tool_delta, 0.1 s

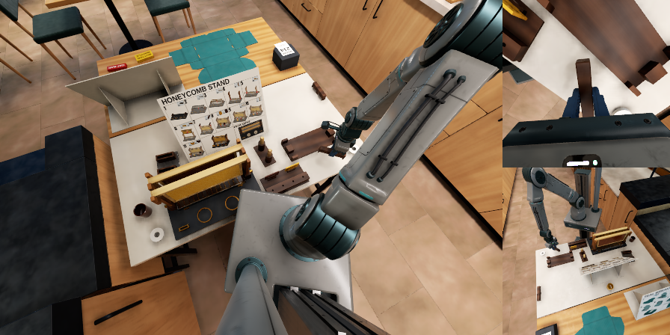R 360 726 402, 0 100 0, 32 0 95, 20. Base. Head 8 66. Camera 1599, 0 91 41, 100 0 0

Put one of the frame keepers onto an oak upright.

R547486471500500514492 B500500500 E499499
